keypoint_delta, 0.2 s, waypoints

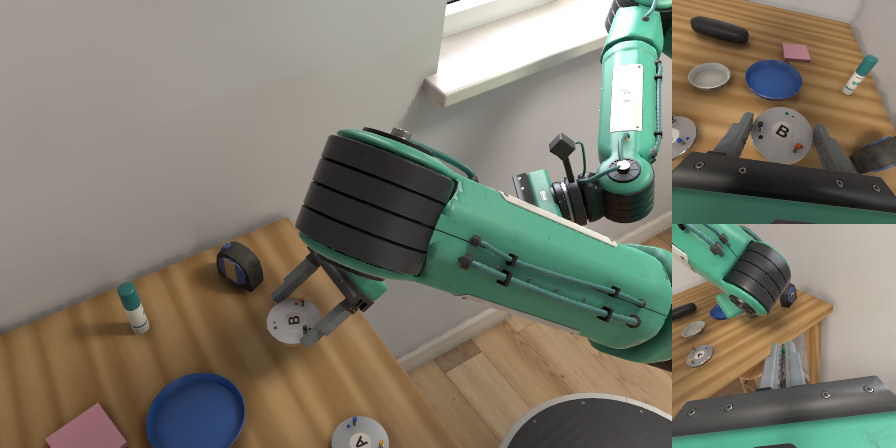R 192 649 611, -93 37 1, 2 2 100, 5. L -53 708 499, -73 52 -45, -52 0 85, 74. Camera 1645, 0 73 69, 100 0 0

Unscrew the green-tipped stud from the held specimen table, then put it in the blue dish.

R500500500501499505501499496 L492565489503500521473500528
